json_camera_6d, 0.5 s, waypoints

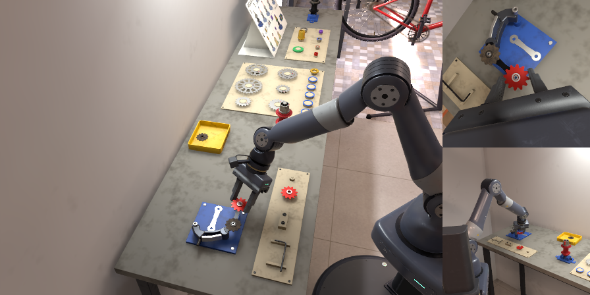R 59 168 1102, -34 86 37, -63 -50 60, 51. Base. Camera 929, -4 -74 -67
{"arm": {"position": [0.059, 0.168, 1.102], "rotation": [-0.702, 0.030, -0.711, -0.626, -0.502, 0.597], "gripper": 0.051}, "base": [0.000, 0.000, 0.000]}

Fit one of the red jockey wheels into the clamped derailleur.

{"arm": {"position": [0.058, 0.168, 1.102], "rotation": [-0.703, 0.032, -0.710, -0.625, -0.503, 0.597], "gripper": 0.062}, "base": [0.000, 0.000, 0.000]}
